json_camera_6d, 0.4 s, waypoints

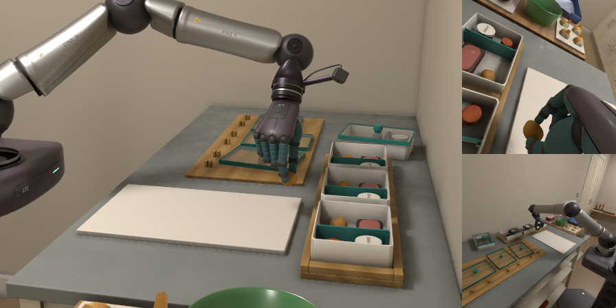R 110 35 1193, 12 94 33, -45 35 -82, 12, tips 15 28 124, 15 65 125, 6 44 67, -10 42 60, -22 41 55. Base. Camera 1322, 0 -96 -30
{"arm": {"position": [0.110, 0.035, 1.193], "rotation": [0.885, 0.055, -0.462, -0.451, 0.347, -0.822], "gripper": 0.012, "thumb": [0.015, 0.028, 0.124], "index": [0.015, 0.065, 0.125], "middle": [0.006, 0.044, 0.067], "ring": [-0.010, 0.042, 0.060], "little": [-0.022, 0.041, 0.055]}, "base": [0.000, 0.000, 0.000]}

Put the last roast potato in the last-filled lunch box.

{"arm": {"position": [0.120, 0.034, 1.170], "rotation": [0.991, -0.045, -0.129, -0.103, 0.372, -0.922], "gripper": 0.000, "thumb": [0.015, 0.032, 0.124], "index": [0.016, 0.060, 0.124], "middle": [0.006, 0.044, 0.067], "ring": [-0.010, 0.042, 0.060], "little": [-0.021, 0.040, 0.055]}, "base": [0.000, 0.000, 0.000]}
